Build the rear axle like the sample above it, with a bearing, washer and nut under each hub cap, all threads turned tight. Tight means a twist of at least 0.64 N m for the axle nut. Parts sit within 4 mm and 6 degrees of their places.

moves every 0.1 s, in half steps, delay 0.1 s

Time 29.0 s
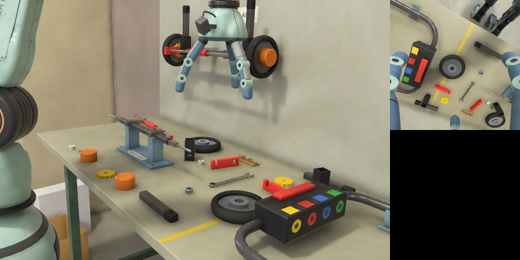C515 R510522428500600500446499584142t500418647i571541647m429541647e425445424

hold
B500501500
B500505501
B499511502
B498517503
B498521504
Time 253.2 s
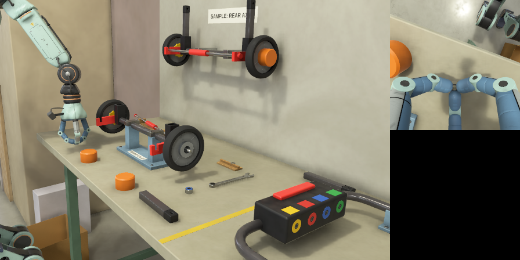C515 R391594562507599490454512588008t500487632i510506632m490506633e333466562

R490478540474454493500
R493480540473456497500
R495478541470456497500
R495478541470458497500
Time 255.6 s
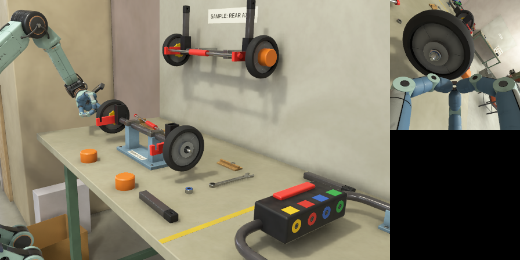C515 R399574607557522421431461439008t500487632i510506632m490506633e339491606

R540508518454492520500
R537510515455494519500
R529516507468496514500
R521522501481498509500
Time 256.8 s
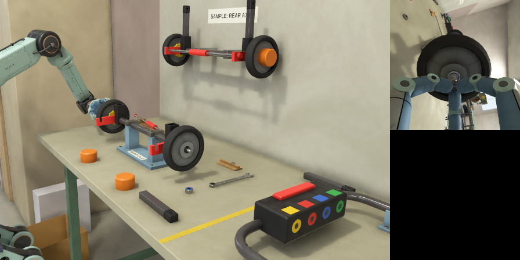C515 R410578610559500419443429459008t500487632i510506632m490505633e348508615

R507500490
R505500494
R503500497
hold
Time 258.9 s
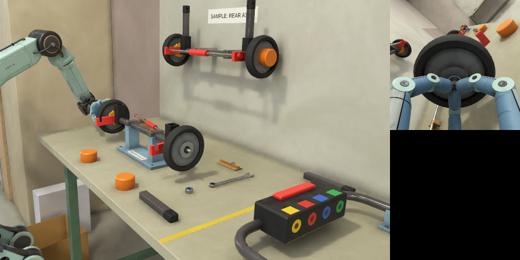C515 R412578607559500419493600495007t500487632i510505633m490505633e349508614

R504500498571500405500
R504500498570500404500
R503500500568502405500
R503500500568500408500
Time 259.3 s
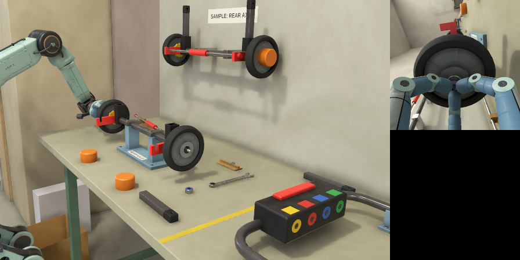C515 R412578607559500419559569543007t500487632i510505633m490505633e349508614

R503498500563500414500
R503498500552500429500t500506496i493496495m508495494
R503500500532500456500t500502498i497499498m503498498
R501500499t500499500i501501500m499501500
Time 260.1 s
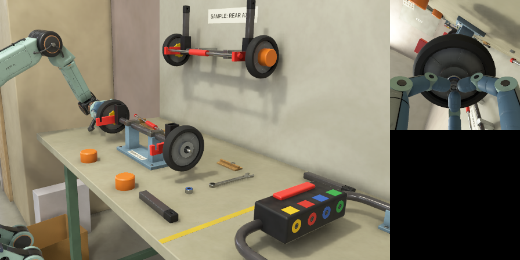C515 R413578607559500419581500559015t500483632i513507632m487507633e349508614

hold
hold
hold
R500500500472500539500
R500502500442500580500
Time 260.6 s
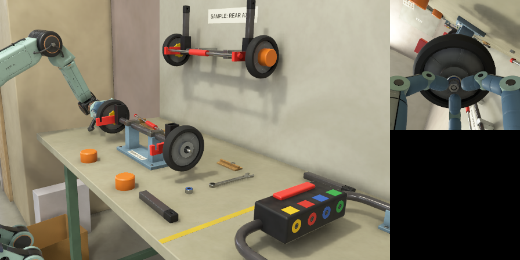C515 R413578607559500419581500559021t500481632i516509632m484509633e349508614

R500502500432500595500
R499502501430500593500
R499500501430500593500
R499500499430500596500
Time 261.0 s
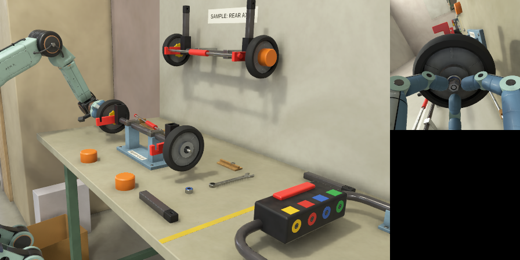C515 R413578607559500419556572541021t500481632i516509632m484509633e349508614

R499500499430500596500
R497502500430500596500
R497502500430500596500
R499500499430498596500
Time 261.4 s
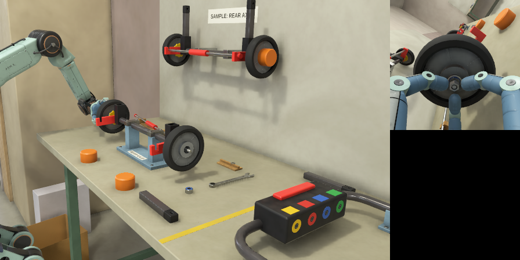C515 R412579607559500419488599492021t500481632i516509632m484509633e349508614

R499498499432498595500
R499498501430500593500
R499498501430500593500
R500500500436500588500t500505500i496498500m504498500
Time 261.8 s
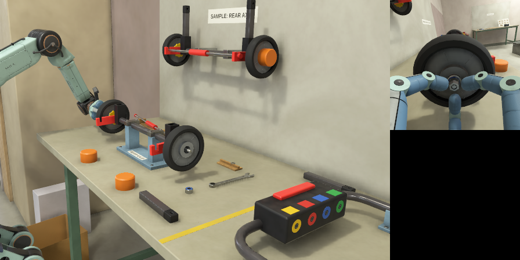C515 R412578607559500419430550449021t500481632i516509632m484509633e349508614

R499500499460500555500
R500500500487500520500t500505500i496498500m504498500
R500498500497500503500t500504500i496498500m505497500
Rt500504500i496498500
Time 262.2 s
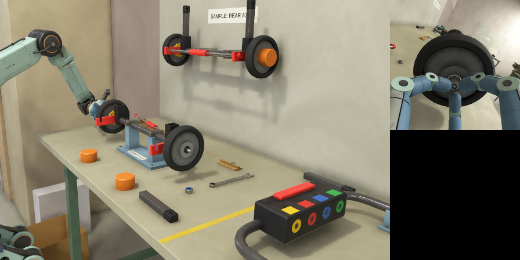C515 R412578607559501419419500441013t500486632i513507632m487507633e349508614

R500500500t500501500i496498500m505497500
R500500500505500494500t500499500i496497500m505497500
R500502500529500459500t500501499i499500499m501499499
R501502499556500424500t500504498i495498496m505497496
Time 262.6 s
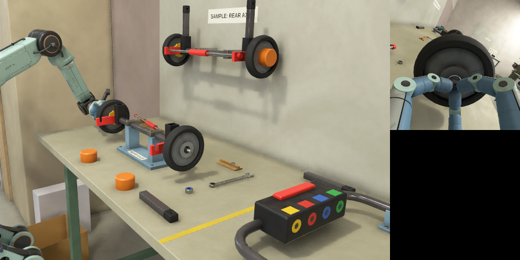C515 R412578607559500419419502441007t500487633i510506633m491505634e349508614

R503502500567500410500t500507496i491496493m509495492
R500502500568500405500t500509494i489494491m511494491
R500502500568500405500
R501500501570500404500
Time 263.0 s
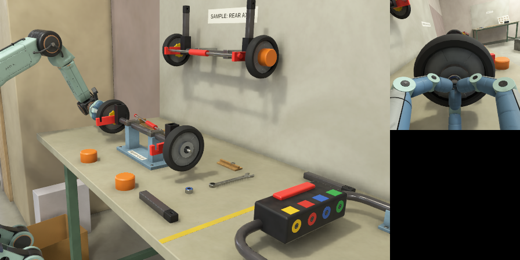C515 R412578607559500419444573460007t500487633i510506633m491505633e349508614

R501500501570500407500
R501500501571500405500
R501500501570500404500
R501500501570502404500
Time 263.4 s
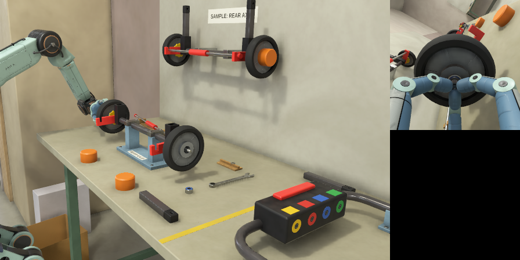C515 R412578608559500419511599508007t500487633i510506633m491505633e349508614

R500500500573500404500
R500500500571500405500
R500500500570500407500
R500500500564500412500t500507496i492495494m508495494
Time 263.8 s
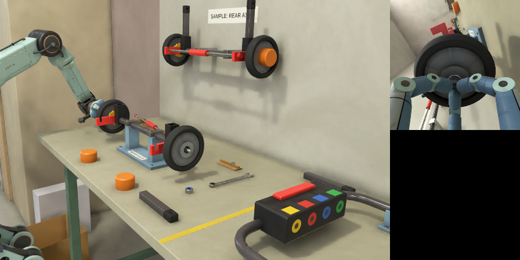C515 R412578608559500419570550551007t500487633i510506633m491505633e349508614

R500500500539500446500t500502499i497498498m503498498
R501500501515500481500t500499500i501501500m499501500
R501502501503500497500t500496500i503502500m497502500
Rt500494500i505503500m495503500
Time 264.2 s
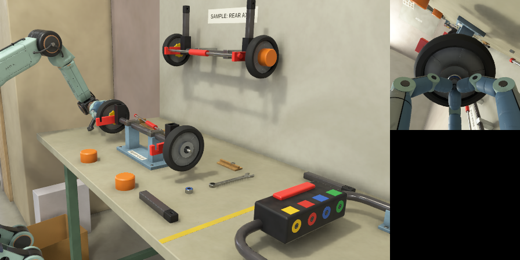C515 R412578608559500419581500559008t500487633i510506633m491505633e349508614

R500500500i506503500m493504500
hold
hold
hold
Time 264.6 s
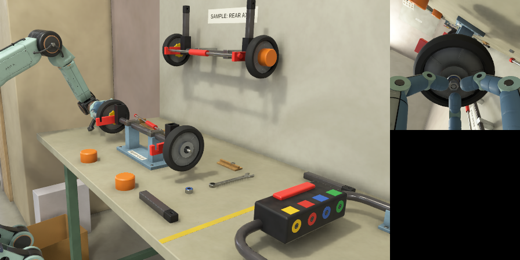C515 R412578608559500419581500559020t500481633i515509633m485509633e349508614

hold
hold
R500500500471500541500
R500502500441500582500
R500502500432500592500
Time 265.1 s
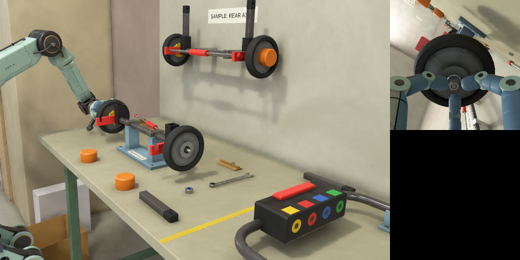C515 R412578608559500419580515558022t500481633i516509633m483509633e349508614

R499502499430500593500
R499502499430500596500
R499500499432500595500
R499500499430500596500
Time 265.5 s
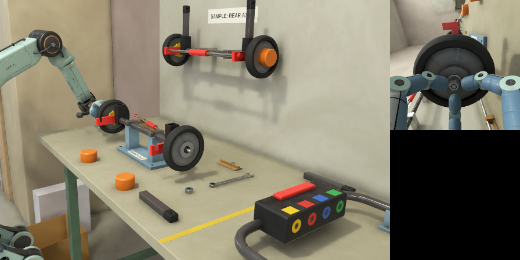C515 R412579607559500419541586530022t500481633i516509633m483509633e349508614

R499500499429500595500
R500500500429498595500
R500500500430498596500
R499500499432500595500
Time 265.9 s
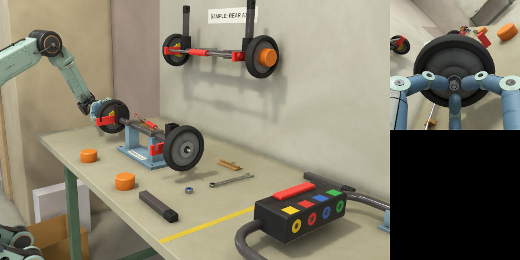C515 R412578607559500419471593479022t500481633i516509633m483509633e349508614

R499500499429500595500
R499500499429500595500
R500498500433500590500t500506500i495498500m505497500
R500498500458500557500
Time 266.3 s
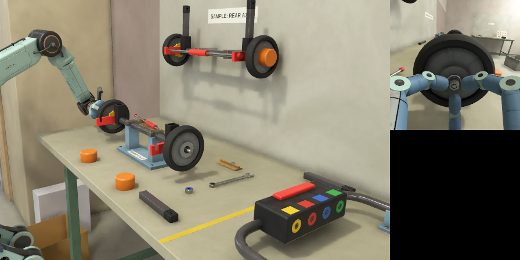C515 R412578607559500419423531444022t500481633i516509633m483509633e349508614

R500500500484500523500t500506500i495498500
Rt500505499i495497499m505497499
Rt500505499i495497499m505497499
Rt500500499i496497500m505497500
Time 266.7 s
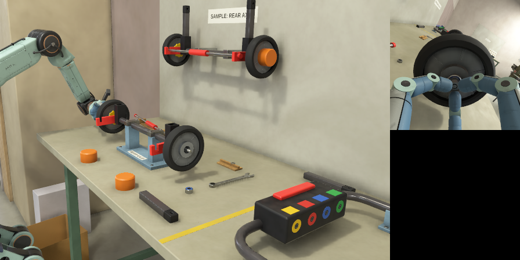C515 R412578607559500419419498441009t500487633i510506633m489506633e349508614

R499500499505500494500i500499500m505497500
R500500497529500459500t500503498i497498498m503499498
R501500499555500423500t500507496i493497494m506497494
R503500500568500408500t500510494i490495492m509495491
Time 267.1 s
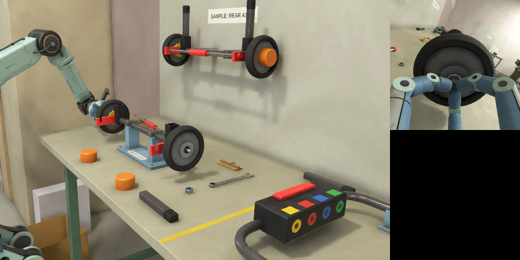C515 R412578607559500419420514442007t500486633i510505633m492504634e349508614

R500500500568500408500t500510494i489493491m511494490
R500502500568500405500
R500502500568502405500
R500500500571500405500
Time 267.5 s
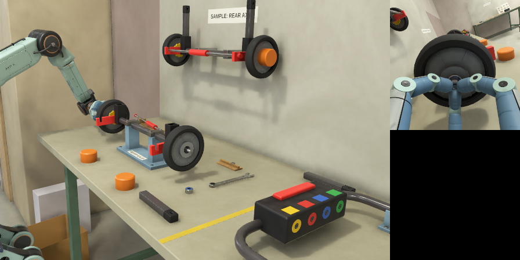C515 R412578607559500419458585469007t500487633i510506633m491505633e349508614

R500500500573500404500
R500500500570500407500
R500502500570502404500
R500502500570500407500
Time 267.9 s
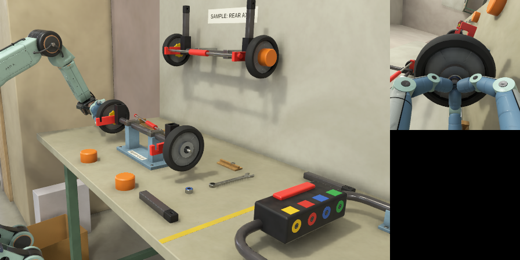C515 R412578607559500419528594521007t500488633i510506633m491505633e349508614

R500500500570500407500
R500500500570500407500
R500500500566500411500
R500502500542500443500
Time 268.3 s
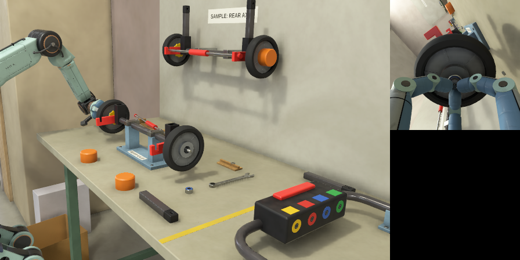C515 R412578607559500419577532556007t500488633i510506633m491505633e349508614

R500502500516500477500t500507496i491494493m509494492
Rt500502499i497498498m503498498
Rt500499500i501500500m499500500
Rt500496500i503502500m497502500
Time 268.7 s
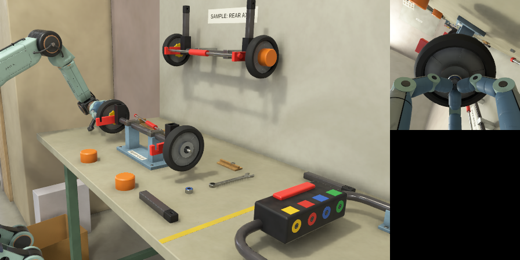C515 R412578607559500419581499559007t500487633i510506633m491505633e349508614

Rt500494500i505503500m495503500
Rt500494500i506503500m493505500
Rt500497499m495503499
hold
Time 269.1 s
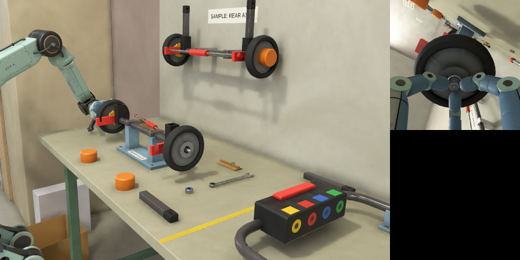C515 R412578607559500419581500559019t500482633i515509633m486508633e349508614

hold
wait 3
R500500500471500541500
R500502500442500580500
R500502500433500593500
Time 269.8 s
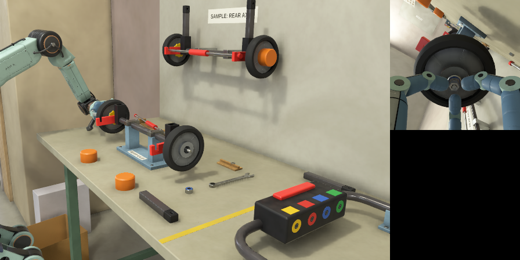C515 R412578607559500419580516558022t500481632i516509633m484509632e349508614

R500502500430500593500
R500500500429500595500
R499500499432500595500
R499502499432500595500
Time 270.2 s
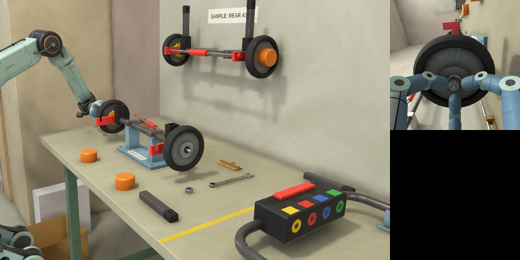C515 R412578607559500419540587529022t500481632i516509633m484509632e349508614

R499502499430500596500
R499500499430500593500
R499500499429498595500
R500500500432498595500
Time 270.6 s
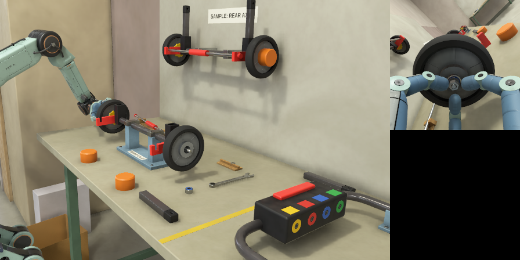C515 R412579607559500419471593479022t500481632i516509633m484509632e349508614

R500498500432500595500
R500498500429500595500
R499498499436500588500t500505500i495497499m504498500
R499500499460500555500
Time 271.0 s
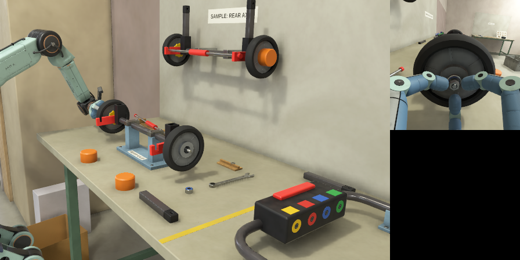C515 R412578607559500419423530444022t500481632i516509633m484509632e349508614

R500500500487500518500t500505500m504498500
Rt500504500i496498500m504497500
Rt500504500i496498500m504497500
Rt500499500i496498500m504497500
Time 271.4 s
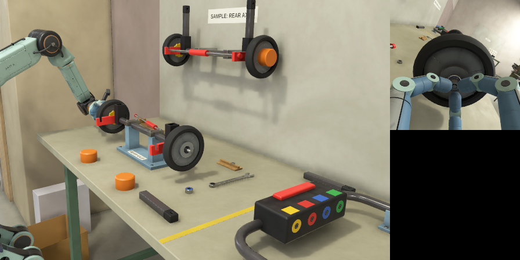C515 R412578607559500419419500441011t500487633i511507632m488507632e349508614

R500500500505500494500i500499500m504498500
R501500499529500459500i500500499m504498500
R501502499556500424500t500503499i497498498m502499498
R501502501568500408500t500506497i492496495m506496494
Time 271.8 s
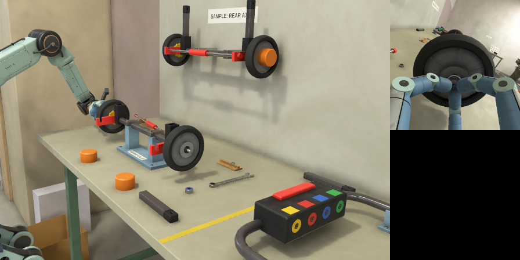C515 R412578607559500419422526443009t500486633i511506633m491505634e349508614

R501500501568500405500t500510495i488494492m510494491
R501500501568500405500t500510494i488493491m511493491
R501502501568500408500m512495491
R501502501570500407500i490491491
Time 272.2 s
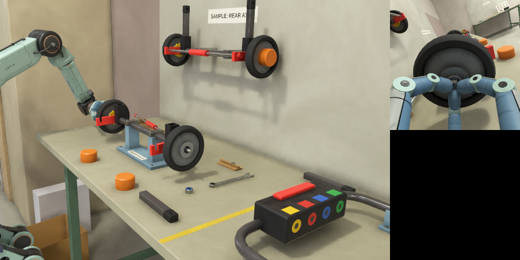C515 R412578607559500419460587470007t500487633i509507633m490505633e349508614

R501500501570500407500
R501500501570500404500
R501500501570502404500
R501500501570500407500
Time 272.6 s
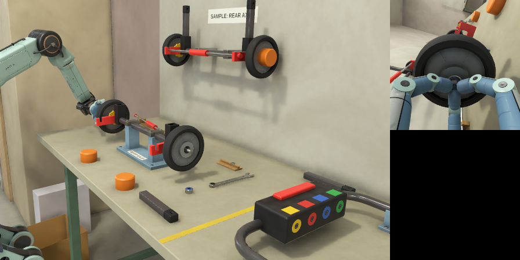C515 R412578607559500419529593521007t500487633i509507633m490505633e349508614

R500500500570500407500
R500500500570500407500
R500500500564500412500t500507495i492493493m509497493
R500500500539500446500t500502499i497497498m503499498
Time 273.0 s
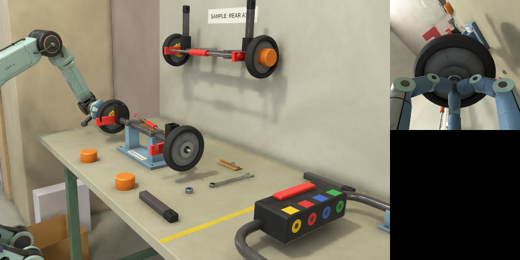C515 R413578607559500419577530556007t500487633i509507633m490505633e349508614

R500500500515500481500t500499500i501501500m499501500
Rt500496500i503502500m497502500
Rt500494500i505503500m495503500
Ri507503500m493504500
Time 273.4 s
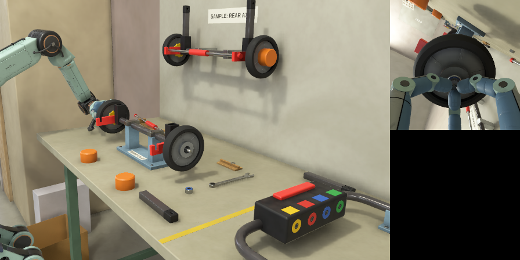C515 R413578607559500419581500559009t500486633i509507633m490505633e349508614

Rm495503500
Ri503500500
Rm500501500
hold
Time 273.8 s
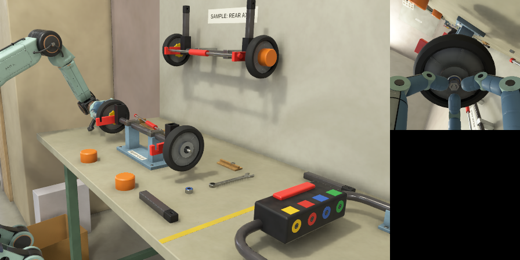C515 R413578607559500419581500559022t500481633i516509633m484509633e349508614

hold
R500502500471500541500
R500502500440500580500
R500502500432500592500
R500502500432500592500
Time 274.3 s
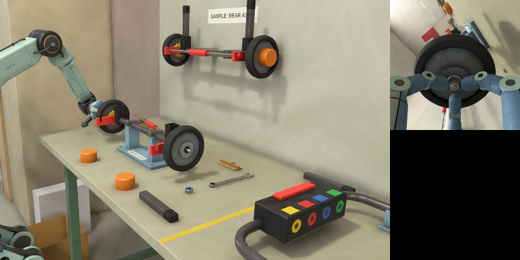C515 R413578607559500419571547552022t500481633i516509633m484509633e349508614

R499502499432500595500
R499500499429500598500
R499500499430500596500
R499500499430500593500
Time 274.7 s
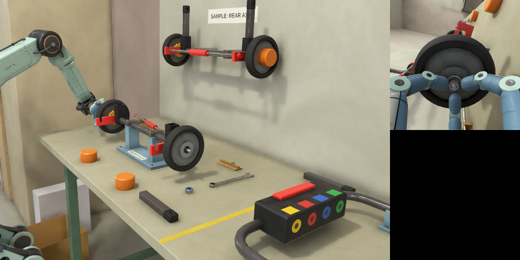C515 R412579607559500419515598511022t500481633i516509633m484509633e349508614

R499500499430498593500
R499500499432500595500
R500500500432500595500
R500500500432500595500
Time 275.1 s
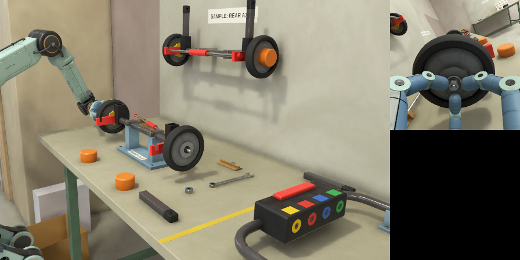C515 R412579607559500419447576462022t500481633i516509633m484509633e349508614

R499498499430500593500
R500498500434498589500t500506500i495497500m505497500
R500500500461498554500
R500500500487500518500
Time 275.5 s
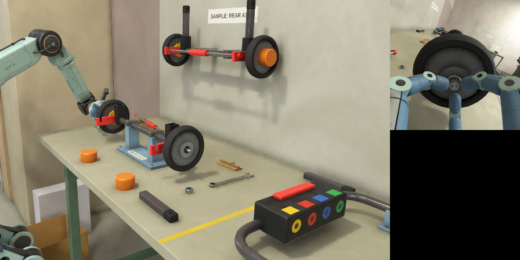C515 R412578607559500419419504441017t500484633i514508633m486508633e349508614

Rt500505499i495497499m505497499
Rt500505500i495497500m505497500
Rt500500499m505497500
Rt500499499i500500499m502499500
